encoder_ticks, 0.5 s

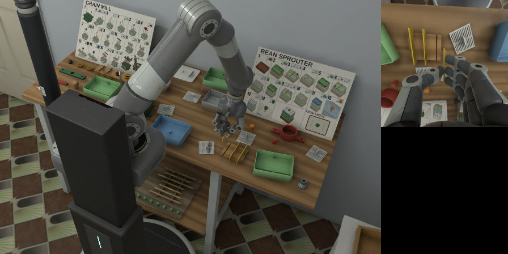R joints 42 33 16 120 -19 35 -120, 463 -196 90, 0 7 -100, -1 100 7, 0, tips 0 -12 176, 30 9 178, 0 10 178, -30 11 178. Torso joints 817. Base. Camera -669 -621 1282, 63 33 -70, 48 -87 2
2527,2423,2229,3416,1836,2444,687,0,0,-12,176,30,9,178,0,10,178,-30,11,178,817,0,0,2048

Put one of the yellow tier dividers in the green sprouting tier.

2347,2471,2221,3232,1775,2589,789,0,0,-5,173,30,5,177,0,5,176,-30,7,177,817,0,0,2048
